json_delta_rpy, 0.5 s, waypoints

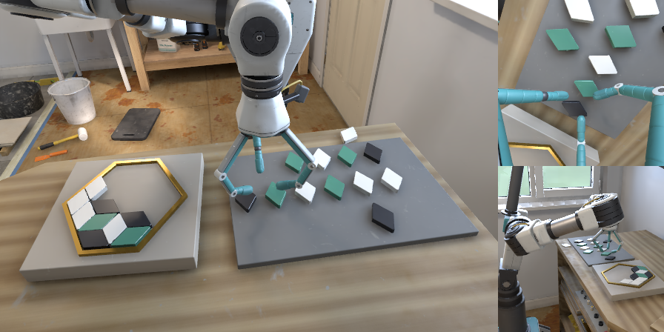R 542 -55 25, 0 -1 -100, 100 8 0, 49, tips 0 -31 168, 26 15 168, -27 16 169. Base. Camera 994 -83 458, -77 1 -63, 5 100 -5

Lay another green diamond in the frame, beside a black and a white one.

{"arm": {"position": {"x": -7.1, "y": 22.1, "z": -11.8}, "rotation": {"roll": 0.7, "pitch": -0.1, "yaw": 0.8}, "thumb": {"thumb_x": 0.0, "thumb_y": -0.1, "thumb_z": 0.0}, "index": {"index_x": 0.2, "index_y": 0.2, "index_z": 0.1}, "middle": {"middle_x": 0.3, "middle_y": -0.1, "middle_z": -0.1}}, "base": {"forward": 0.0, "left": -0.1, "turn_left": 0.0}}
